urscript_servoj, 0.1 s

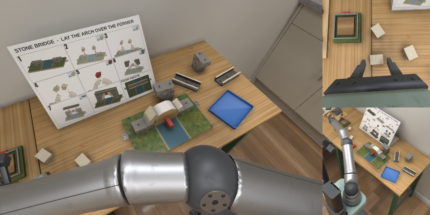R joints -48 67 36 44 -58 69 -105, 484 623 51, 41 2 -91, 7 -100 1, 62. Torso joints 458. Camera 247 386 598, 48 -29 -82, -48 -88 3
servoj([-0.8351, 1.1724, 0.6312, 0.7601, -1.0118, 1.2105, -1.8273])
rq_move(112)
set_torso([0.458])

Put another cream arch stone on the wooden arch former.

servoj([-0.8342, 1.1826, 0.6265, 0.7615, -1.0138, 1.1985, -1.8213])
